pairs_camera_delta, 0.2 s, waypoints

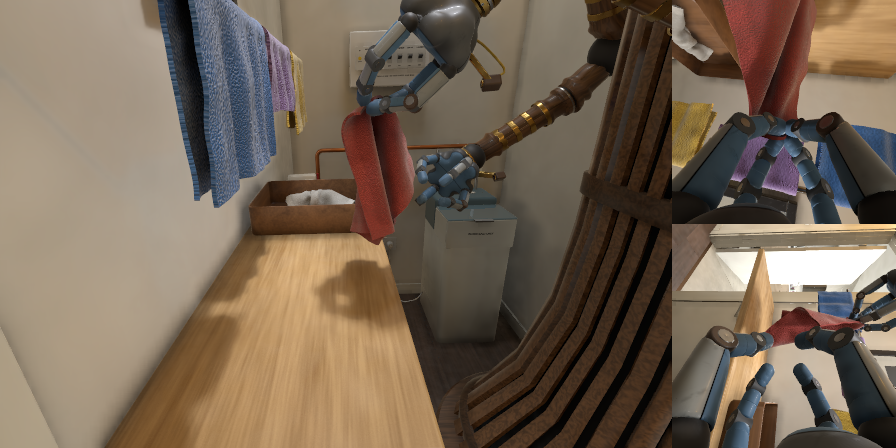R 226 -79 777, -58 39 -71, -63 -77 9, 46, tips 0 -33 179, 33 0 179, 0 33 179, -33 0 179. L 55 -194 533, -68 57 45, 43 82 -39, 5, tips 0 13 176, 12 4 175, -1 -11 175, -12 -1 175. Base. Camera 1202, -3 -93 -36

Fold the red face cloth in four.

R: position x=+0 y=+1 z=-1 rotation rx=+0.0 ry=+0.4 rz=+0.2 grip=-1 thumb thumb_x=+0 thumb_y=-1 thumb_z=+0 index index_x=+0 index_y=+0 index_z=+0 middle middle_x=+0 middle_y=+0 middle_z=+0 ring ring_x=+0 ring_y=+0 ring_z=+0 | L: position x=+0 y=+1 z=+3 rotation rx=+3.6 ry=-3.8 rz=-5.6 grip=-5 thumb thumb_x=+0 thumb_y=-7 thumb_z=-4 index index_x=-10 index_y=-4 index_z=-5 middle middle_x=+1 middle_y=+10 middle_z=-5 ring ring_x=+10 ring_y=+1 ring_z=-6 | base forward=+0 left=+0 turn_left=+0.0
